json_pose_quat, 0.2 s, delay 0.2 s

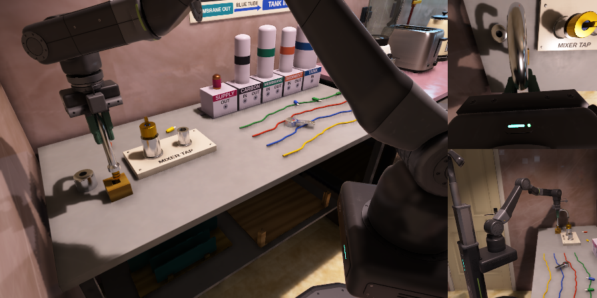R 731 -6 171, 0 0 -100, -61 -79 0, 18. Camera 304 457 485, 23 -81 -54, -97 -26 -3
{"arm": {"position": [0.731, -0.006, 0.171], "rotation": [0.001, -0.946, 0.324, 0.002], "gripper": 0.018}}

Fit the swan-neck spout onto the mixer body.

{"arm": {"position": [0.697, -0.028, 0.201], "rotation": [0.002, -0.997, 0.080, 0.002], "gripper": 0.000}}
